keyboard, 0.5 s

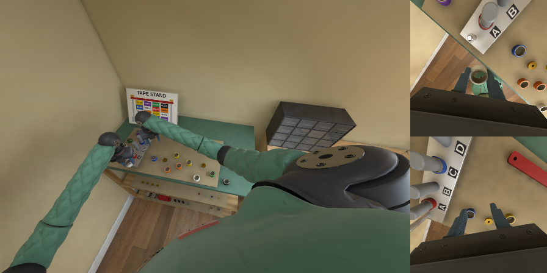R -334 719 559, -1 100 1, 87 0 50, 52. L -442 712 395, 0 100 0, 95 0 31, 37. Base. Camera 1658, 0 76 64, 100 -1 0

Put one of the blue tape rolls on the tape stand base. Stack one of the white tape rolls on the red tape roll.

R> d101 f21 s47 L> a32 r29 w82 x8
